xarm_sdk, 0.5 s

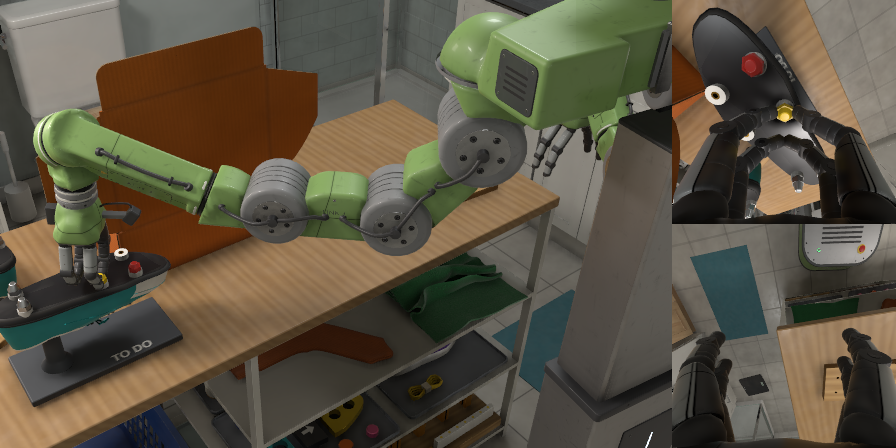R 416 -343 113, 0 0 -100, 0 100 0, 126, tips 18 -74 147, 18 74 147, -18 74 147, -18 -74 147. L 403 690 185, 3 6 -100, -89 45 0, 13, tips 19 15 146, 18 -14 146, -18 -6 143, -18 7 144. Base. Camera -613 790 982, 71 -38 -59, -47 -88 1
right.set_servo_cartesian([415.6, -342.5, 113.1, -180.0, -0.1, 180.0])
right.set_gripper_position(850)
right.move_thumb(18.4, -73.8, 146.7)
right.move_index(18.4, 73.7, 146.7)
right.move_middle(-18.4, 73.7, 146.7)
right.move_ring(-18.4, -73.6, 146.7)
left.set_servo_cartesian([403.4, 689.8, 185.5, -180.0, 3.8, -116.9])
left.set_gripper_position(89)
left.move_thumb(19.0, 15.0, 146.3)
left.move_index(18.4, -14.1, 146.3)
left.move_middle(-18.4, -5.6, 143.4)
left.move_ring(-18.4, 6.7, 143.5)
base.move(0.0, 0.0, 0.0)

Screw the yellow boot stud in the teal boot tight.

right.set_servo_cartesian([415.8, -342.3, 113.2, -179.9, -0.1, 180.0])
left.set_servo_cartesian([412.9, 675.2, 185.1, -179.9, 3.9, -182.0])
left.set_gripper_position(0)
left.move_thumb(18.7, 5.4, 142.4)
left.move_index(18.4, -1.4, 140.8)
left.move_middle(-18.4, -1.2, 141.3)
left.move_ring(-18.4, 1.9, 141.0)
base.move(0.0, 0.2, 0.0)
